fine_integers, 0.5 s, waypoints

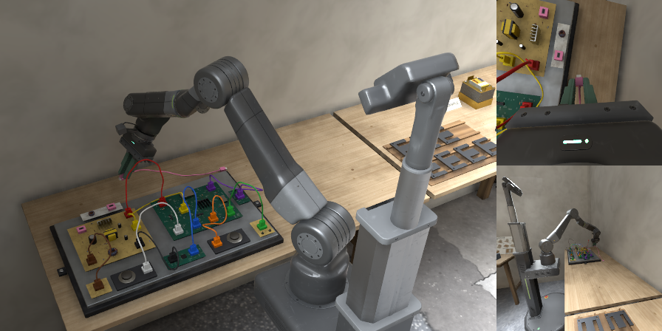R 652 302 106, 1 51 -86, 97 22 14, 15. Base. Camera -741 671 1206, 69 -39 -61, -48 -88 2
65186,30218,10554,-16806,-21822,-6086,1483,0,0,0

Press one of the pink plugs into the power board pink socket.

65537,28156,22863,-14967,-28693,-3331,0,-12,14,0
